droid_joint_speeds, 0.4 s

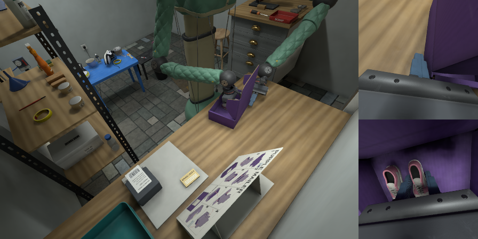R joints 4 25 -27 108 24 -87 1, 620 -187 24, 18 11 -98, 50 -86 0, 34. L joints 59 30 -109 98 4 -22 63, 658 -78 30, 39 -66 -64, -86 -51 0, 0. Torso joints 930. Base. Camera 1234 -706 860, -63 18 -76, 41 90 -13

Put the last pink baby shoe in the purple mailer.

[0.00, 0.00, 0.00, -0.01, 0.00, 0.01, 0.00, 0.73, 0.00, 0.00, 0.00, 0.00, 0.00, 0.00, 0.00, 1.00, 0.000, 0.000, 0.000, 0.000]
